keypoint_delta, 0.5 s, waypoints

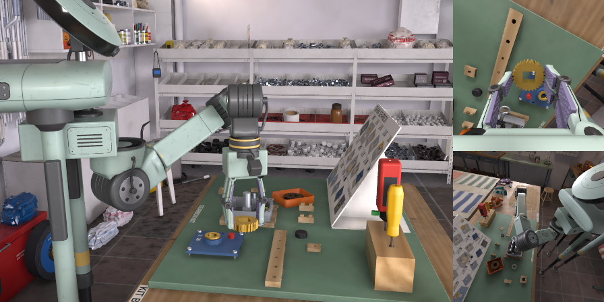R 36 379 993, 0 100 0, -97 0 -24, 56. Base. Camera 502, 0 23 97, 100 1 0

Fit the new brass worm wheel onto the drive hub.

R509490627472501529524500471 B500500500
